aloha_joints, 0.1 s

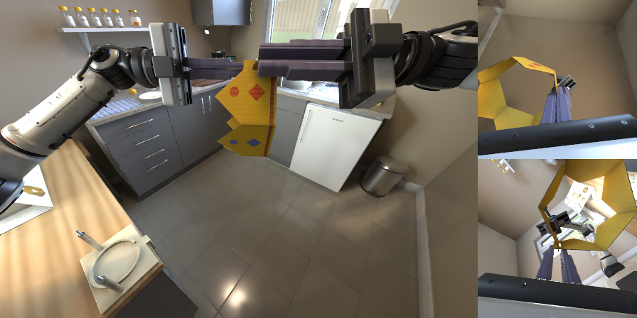R joints 119 54 -106 104 13 43 54, 440 -17 546, 0 100 0, -74 0 -67, 16. L joints 76 42 -52 93 -35 52 -129, 491 11 523, 0 -100 0, 24 0 97, 0. Torso joints 386. Base. Camera 155 6 585, 77 5 -64, 7 -100 0
[1.325, 0.742, -0.907, 1.615, -0.612, 0.914, -2.257, 0.00, 2.070, 0.951, -1.843, 1.808, 0.232, 0.748, 0.938, 0.13, 0.386, 0.000, 0.000, 0.000]

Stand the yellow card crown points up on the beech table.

[1.325, 0.741, -0.907, 1.615, -0.612, 0.913, -2.256, 0.00, 2.078, 1.023, -1.855, 1.802, 0.202, 0.823, 0.957, 0.13, 0.386, 0.000, 0.000, 0.000]
